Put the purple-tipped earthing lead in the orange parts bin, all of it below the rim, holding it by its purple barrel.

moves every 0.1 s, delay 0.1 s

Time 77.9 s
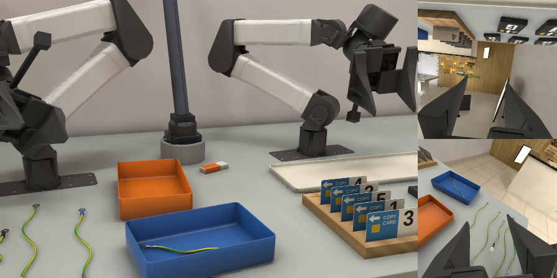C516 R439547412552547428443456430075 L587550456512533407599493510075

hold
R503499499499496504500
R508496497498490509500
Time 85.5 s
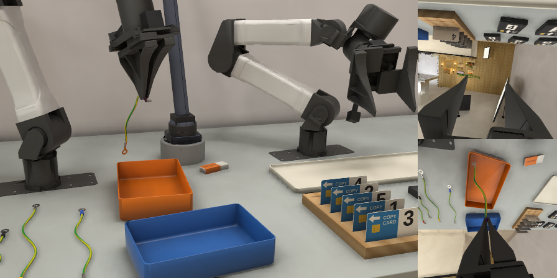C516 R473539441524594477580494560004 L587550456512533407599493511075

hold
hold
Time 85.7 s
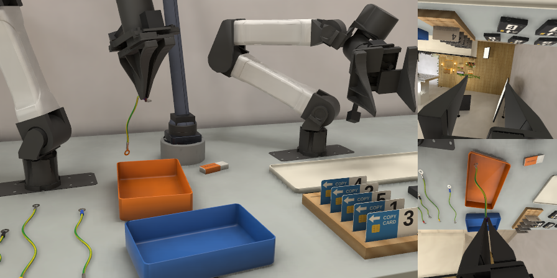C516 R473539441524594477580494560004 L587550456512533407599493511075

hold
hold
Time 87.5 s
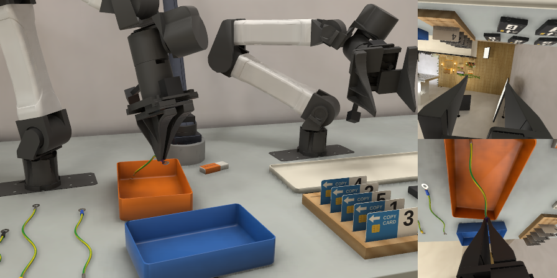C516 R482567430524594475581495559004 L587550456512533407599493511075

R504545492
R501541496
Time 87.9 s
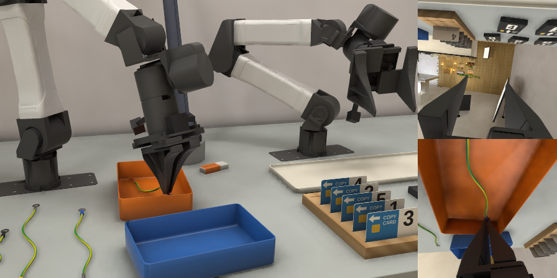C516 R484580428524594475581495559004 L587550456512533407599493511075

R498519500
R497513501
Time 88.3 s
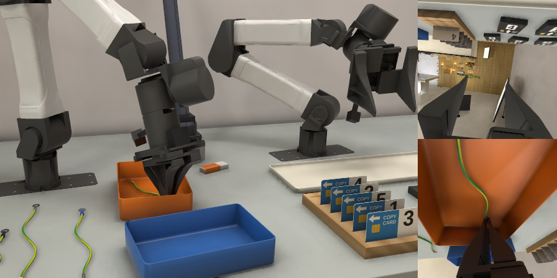C516 R484583428525594475581495559004 L587550456512533407599493511075

hold
R500500500500500500500
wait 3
R500500500500500500511
hold
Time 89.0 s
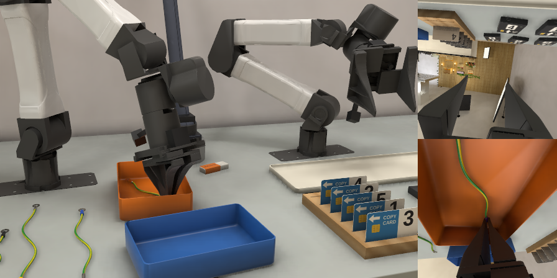C516 R484583428525594475581495559006 L587550456512533407599493511075

hold
hold
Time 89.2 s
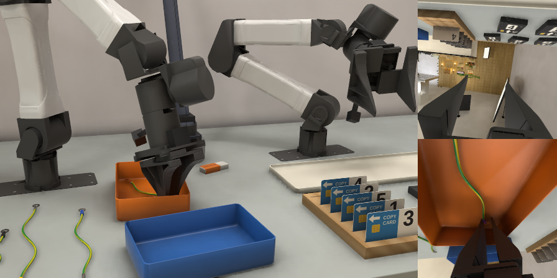C516 R484583428525594475581495559015 L587550456512533407599493511075

R500496500
R500485499500500499500
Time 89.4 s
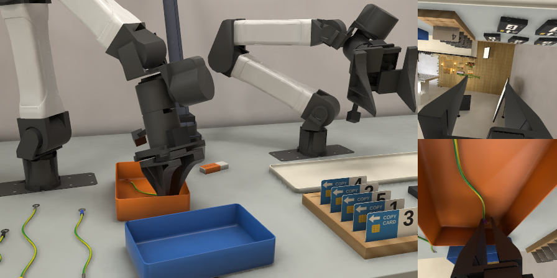C516 R484583428525594475581495559015 L587550456512533407599493511075

R500472498
R501456499
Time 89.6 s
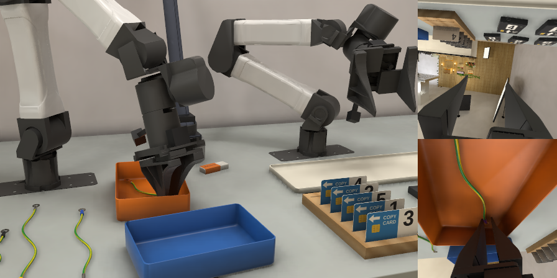C516 R484581428524594475581495559015 L587550456512533407599493511075

R500446499499500497540
R496442501
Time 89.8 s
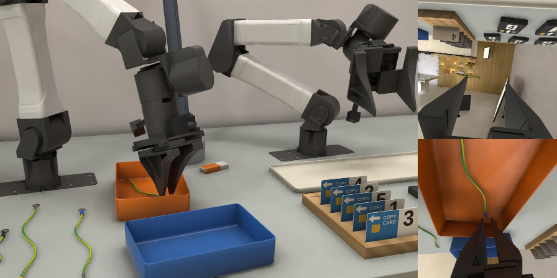C516 R484574428524594475581495559017 L587550456512533407599493511075

R488444504500500499540
R479451508501500500525
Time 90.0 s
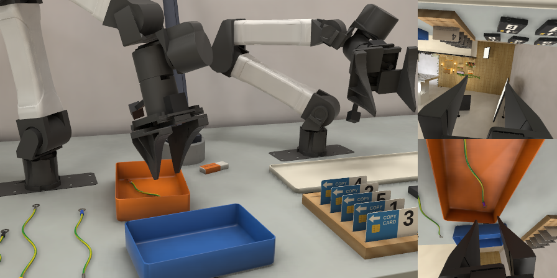C516 R483565428525593474581494559061 L587550456512533407599493511075

R473461510
R474474510500500501500
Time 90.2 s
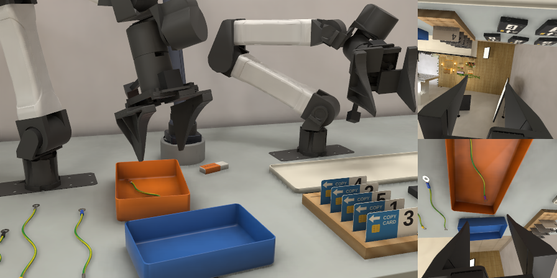C516 R479557429525594475581494559075 L587550456512533407599493511075

R479484508
R488491504500500500500
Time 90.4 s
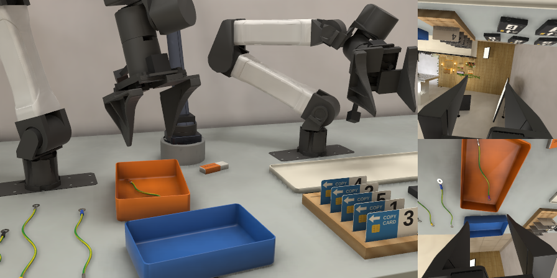C516 R475554431524594475581495559075 L587550456512533407599493511075

hold
hold
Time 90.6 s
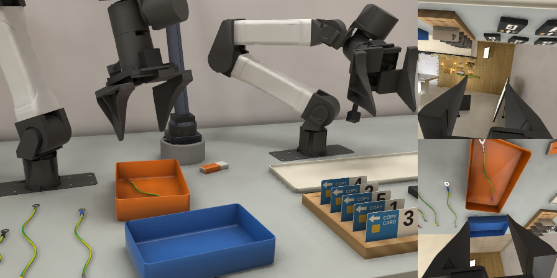C516 R473553432523594475581495558075 L587550456512533407599493510075

hold
hold
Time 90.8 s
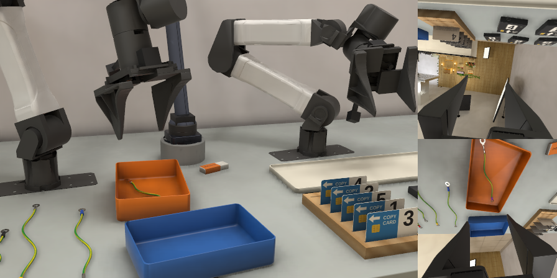C516 R473553432523594475581495558075 L587550456512533407599493510075

hold
hold
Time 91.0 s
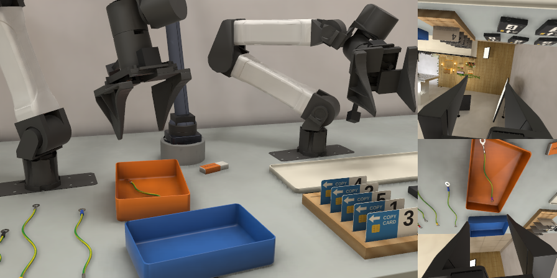C516 R473553432523594475581495558075 L587550456512533407599493510075

hold
hold
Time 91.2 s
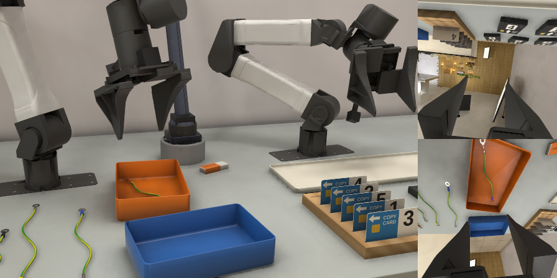C516 R473553432523594475581495558075 L587550456512533407599493510075

hold
hold
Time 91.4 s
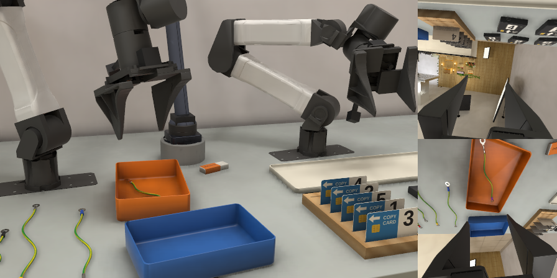C516 R473553432523594475581495558075 L587550456512533407599493510075

done
